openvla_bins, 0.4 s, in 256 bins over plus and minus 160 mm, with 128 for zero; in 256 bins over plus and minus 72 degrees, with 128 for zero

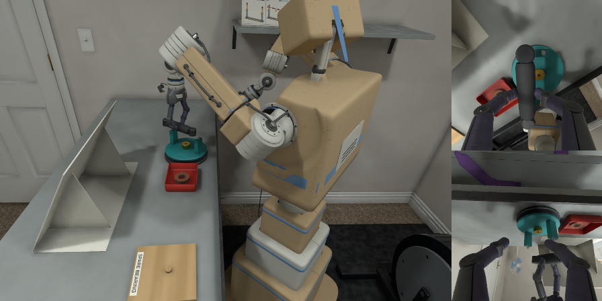R -14 -127 1133, -73 59 34, 4 54 -84, 60, tips 0 -38 146, 0 38 147. L -178 -100 1051, -3 84 55, 52 -45 72, 24, tips 0 20 145, 0 -21 145. Base. Camera 653, 4 -84 -54

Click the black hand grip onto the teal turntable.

128 128 128 128 128 128 122 128 128 128 128 128 128 138 126 149 134 133 126 18 128 128 128 128 128 128 128 128 128
